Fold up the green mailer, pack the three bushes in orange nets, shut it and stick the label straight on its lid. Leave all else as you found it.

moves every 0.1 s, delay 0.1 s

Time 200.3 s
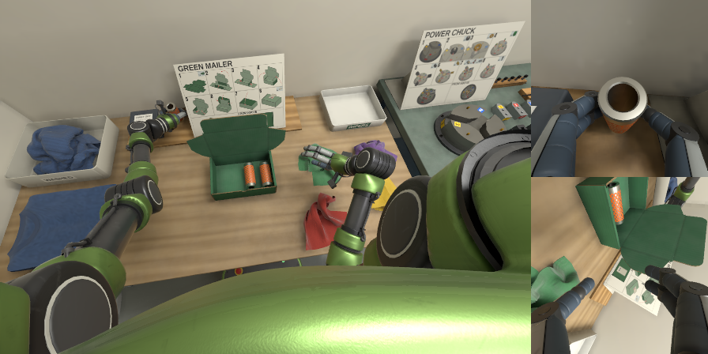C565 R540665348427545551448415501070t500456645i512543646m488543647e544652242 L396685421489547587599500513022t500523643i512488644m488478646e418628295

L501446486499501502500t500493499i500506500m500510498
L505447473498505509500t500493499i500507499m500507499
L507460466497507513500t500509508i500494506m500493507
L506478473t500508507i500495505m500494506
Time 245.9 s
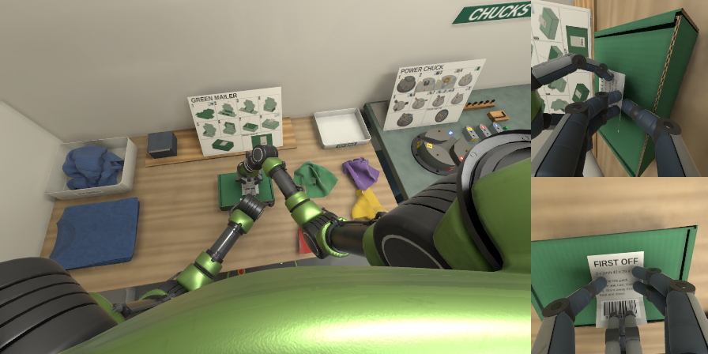C564 R481722351500600501599499514035t500474645i512525646m488526646e540651278 L483720335489564576509577436000t500510645i512494647m488494646e440653234

L501496496t500511500i500487500m500488500
Rt500496502 L501496493t500512499m500489500
L502497490t500511499
Ri500502501 L502497487t500507499
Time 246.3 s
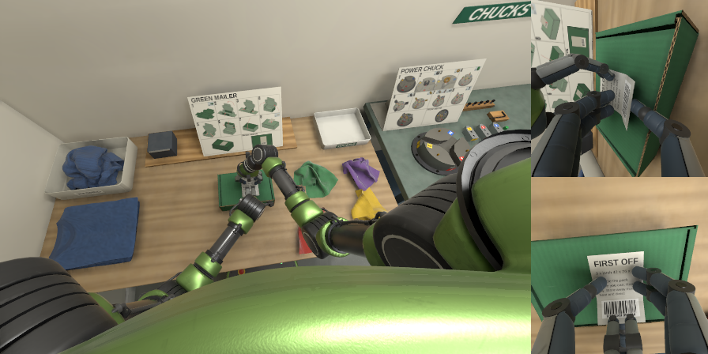C564 R481722350500600501599499514035t500474645i512526647m488526646e540651278 L483719335489564576509577437021t500522646i512484646m488484646e440653233

L502498483
L502498481
Rt500495501 L503499477t500503499m500499500
Rt500495501 L503500475
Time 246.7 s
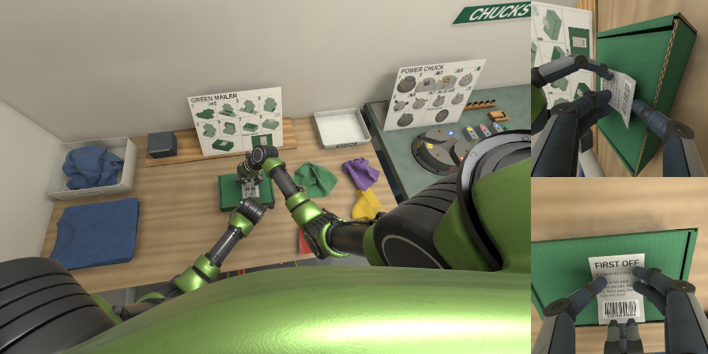C564 R481722350500600501599500514035t500474646i512526647m488526646e541651277 L484719332489563577509578437026t500524646i512481647m488482646e439653232

L504501473
L501500473t500502499
L488495476t500503500
L473491483t500503501
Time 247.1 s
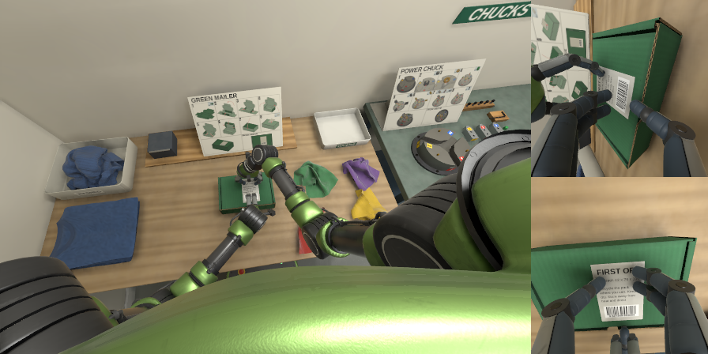C564 R481722351500600501599500514037t500472646i512526647m488526646e540651278 L484719325489564576509577437025t500523644i512481647m488481646e436653229

L462487489t500500501
L457485493t500496501
Rt500498501 L455484495t500495501
Ri500502501 L455484497
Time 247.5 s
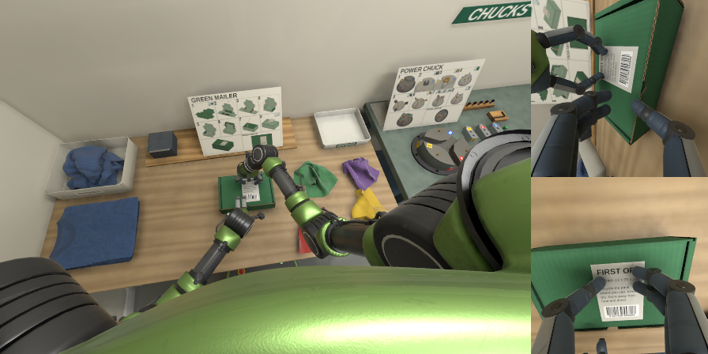C564 R481722351500600501599500514037t500472646i512526647m488526646e540651279 L472715322490564576509577436025t500523645i512481647m488481646e431651221

L455484498
L456485499
L463487499
L473490499
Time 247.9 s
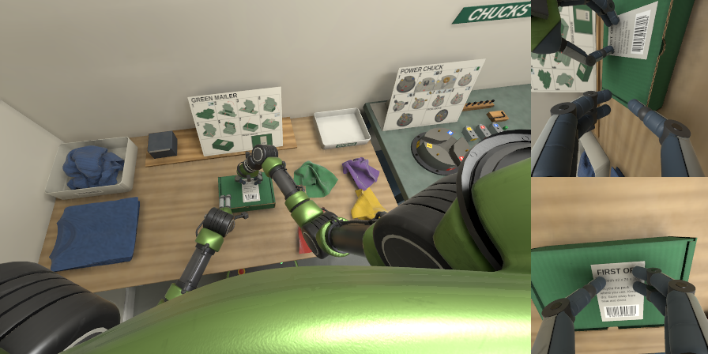C564 R481722351500600501599500514037t500472646i512526647m488526646e540651279 L458710321490564576509577436022t500520646i512481647m488481646e432649211

L484494500
hold
Rt500498500i500502500
hold
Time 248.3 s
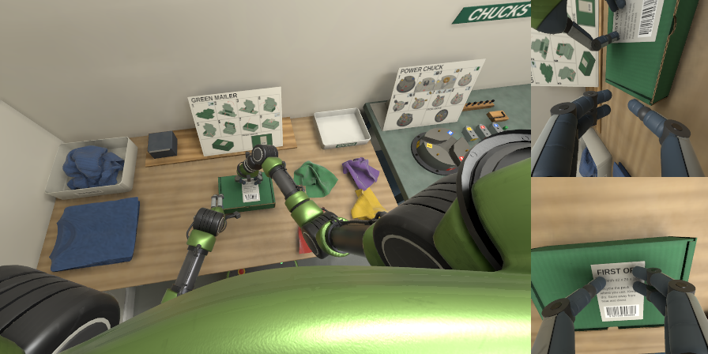C564 R481722351500600501599500514037t500472646i512526647m488526646e540651279 L452708321490564576509577437022t500520646i512481647m488481646e434648207

Rt500499500
Rt500499501
hold
Rt500503500i500498500m500497500
Rt500506499i500495500m500495499
Rm500496499 L501500501
Rt500505499m500498499
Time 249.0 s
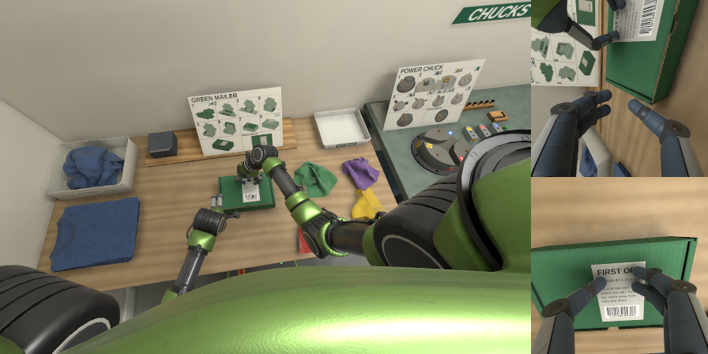C564 R481722351500600501599500514033t500474645i512526646m488523646e540651279 L452708321489564576509577437022t500520646i512481647m488481646e434648207

Rt500502500i500498500m500501500
Rt500499500
Rt500499501m500503501
Rt500498501i500500501
R501504499
R501502498499501500500
R501502493t500497501m500502500
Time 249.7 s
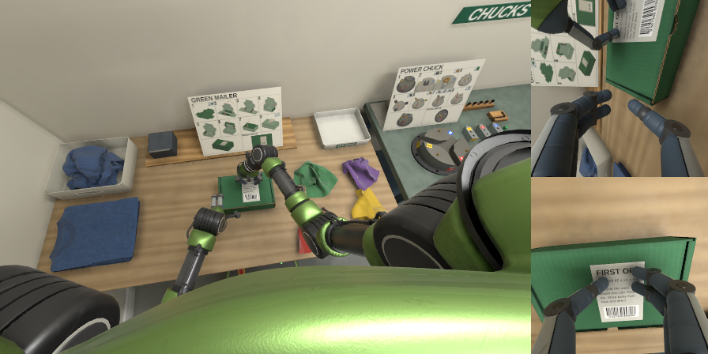C564 R481722351501600501599499514031t500476644i512525646m488524646e540651279 L453708321489564576509577437022t500520646i512481647m488481646e434648208

R502502485
R503502478i500501500
R504502473
R505502472
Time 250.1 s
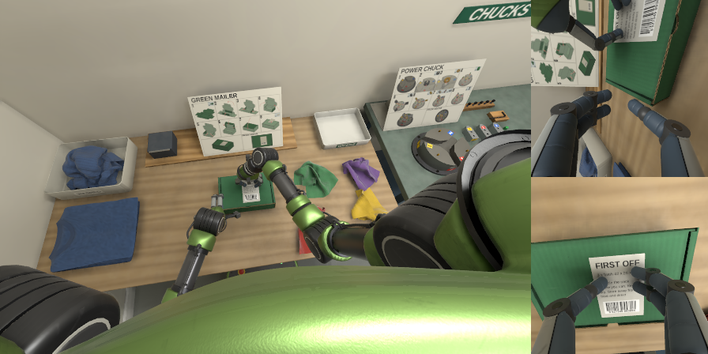C564 R482722346501600501599499513033t500475645i512524646m488525646e542652275 L453708321489564576509577436022t500520646i512481647m488481646e434648207

R505502472
R504502473
R504503473
R504503477
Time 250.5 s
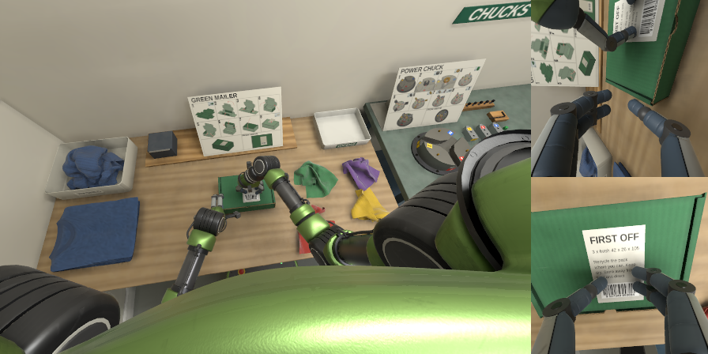C564 R483723338500600501599499513034t500474645i512525646m488525646e545653269 L453708321489564576509577437022t500520646i512481647m488481646e434648207

R503504484
R502505491
R502506495
L500500499
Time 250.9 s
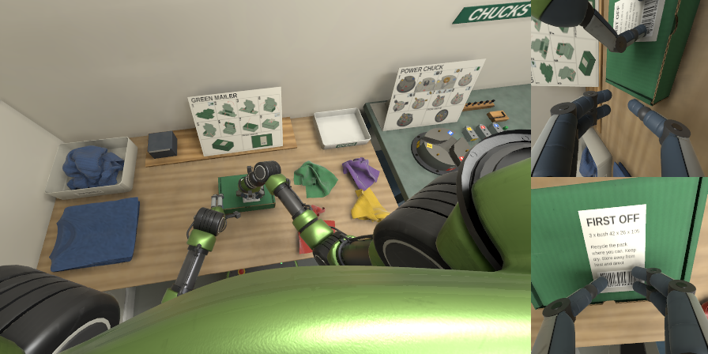C564 R483723334500600501599500513033t500475645i512525646m488525646e548653265 L452708321489564576509577437022t500520646i512481647m488481646e434648207

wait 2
R502499498t500497501i500503501m500502501 L492497499t500508500i500491500m500491500
R502490499500500500500t500489501i500511501m500510501 L484493499t500517500i500483500m500483500
R506473500t500480501i500520501m500519501 L477491499t500524500i500476500m500476500
R512459501t500479500i500520500m500520500 L475490498t500522500i500477500m500478500
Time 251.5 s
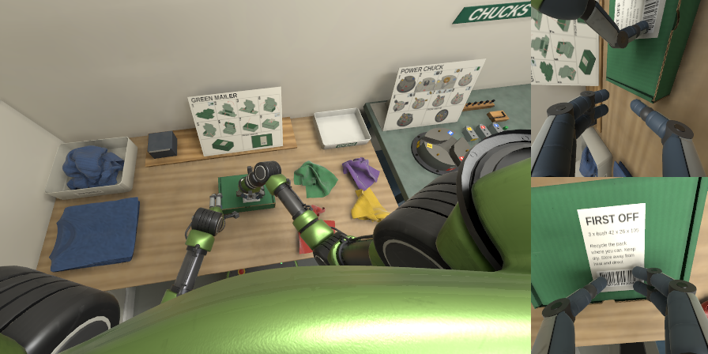C564 R484722334500600501599500513039t500472645i512528646m488528647e548653264 L450708321490564576509577437035t500527646i512475647m488474646e435648206

R527459500 L474490498m500485500
R541467500 L474490498
R551475499i500503500 L474490498
R555479499 L475490498i500499500
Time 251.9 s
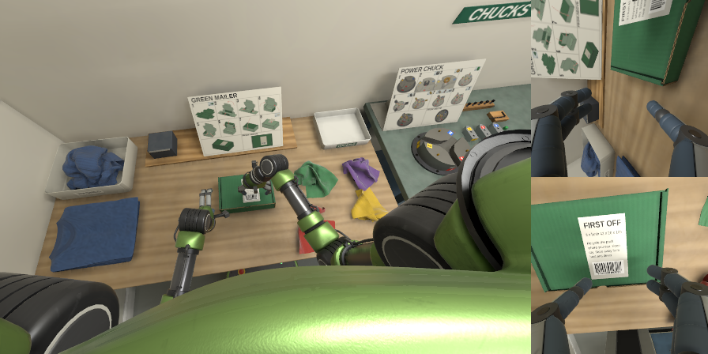C564 R491710334500600501599500513078t500452646i512546647m488546647e551653260 L442705321490564576509577436078t500548646i512453647m488453647e440647204

R556481499 L475490498
R556481500 L474490498
R556481499m500501500 L473490498
R554481499 L474491499
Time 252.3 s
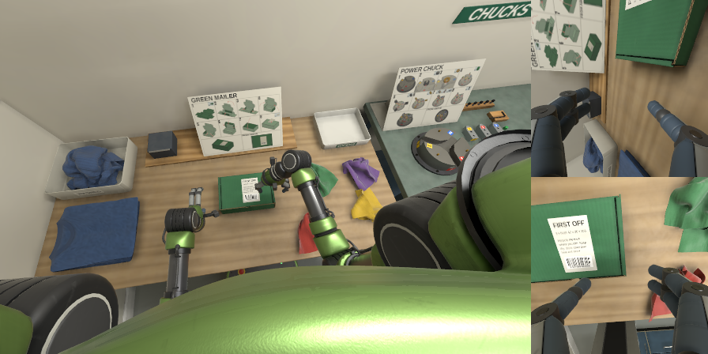C564 R508704334499600501599501513079t500451645i512548647m488547647e553653254 L433702320490564576509577436079t500549646i512452647m488453647e446647203

R545485499 L479492499
R534489499 L484494499
R521493500
hold
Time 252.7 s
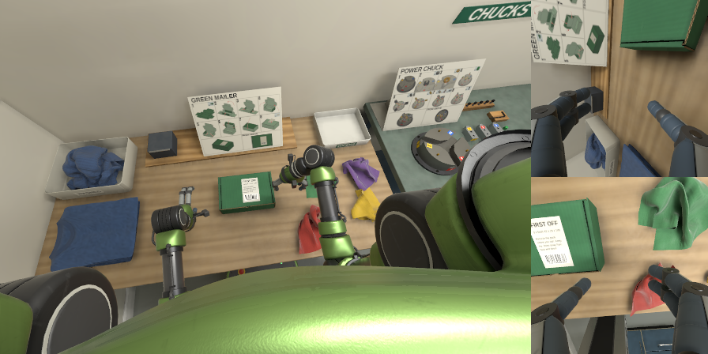C564 R524699334499600501599501513080t500451645i512548647m488548647e551653251 L426699320490564576509577436079t500549646i512452647m488453647e450647205

L498499499
hold
hold
hold
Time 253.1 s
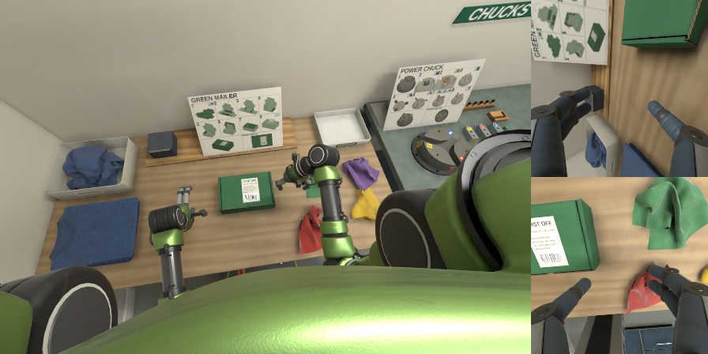C564 R526698334500600501599500513080t500451645i512548647m488548647e551653251 L425699320490564576509577437079t500549646i512452647m488453647e451647205

hold
hold
hold
hold
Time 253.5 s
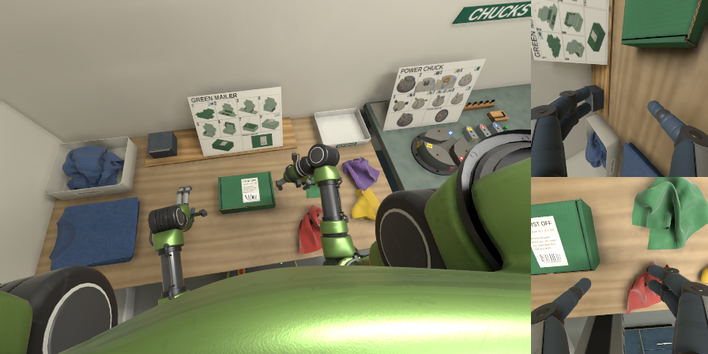C564 R526698334500600501599500513080t500451645i512548647m488548647e551653251 L425699320489564576509577437079t500549646i512452647m488453647e451647205

hold
hold
hold
hold
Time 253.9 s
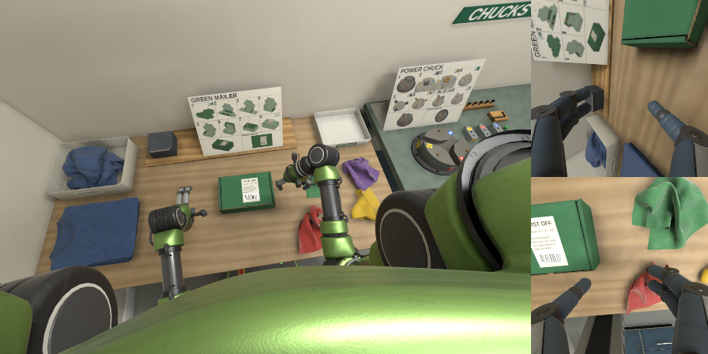C564 R526698334500600501599500513080t500451645i512548647m488548647e551653251 L425699320489564576509577437079t500549646i512452647m488453647e451647205

done
